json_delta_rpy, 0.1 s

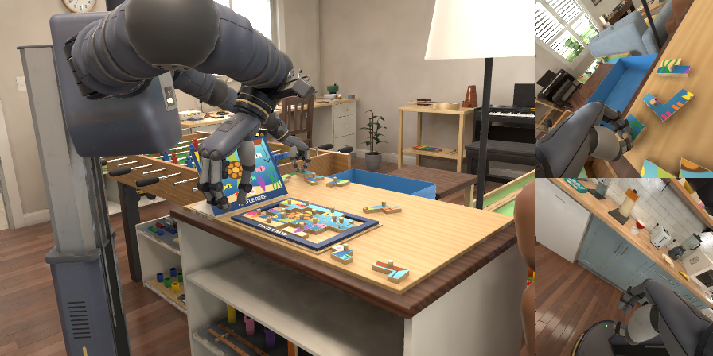R 266 -295 255, 0 0 -100, -81 -59 0, 19, tips 15 30 124, 24 64 125, 6 64 126, -10 41 66, -22 39 59. L 448 746 44, 0 0 -100, -98 -19 0, 5, tips 15 -37 124, 24 -58 126, 7 -56 125, -10 -40 64, -22 -39 58. Base. Camera 328 -1005 473, 0 97 -25, 100 -1 -5

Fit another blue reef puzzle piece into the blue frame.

{"right": {"grip": 0.20}, "left": {"position": {"x": 0.0, "y": -7.7, "z": 10.8}, "grip": 0.00}}
